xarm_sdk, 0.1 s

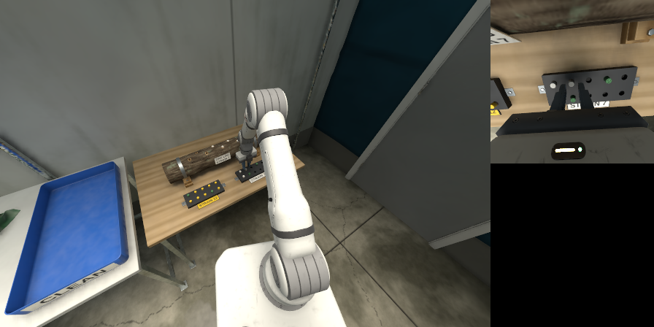R 632 30 55, 1 0 -100, 36 -93 1, 23. Camera 1 138 793, 66 -11 -75, -16 -99 0
arm.set_servo_cartesian([632.4, 29.9, 55.0, 179.7, -0.2, 21.2])
arm.set_gripper_position(178)

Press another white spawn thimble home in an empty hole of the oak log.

arm.set_servo_cartesian([632.5, 30.1, 54.7, 179.7, -0.2, 21.3])
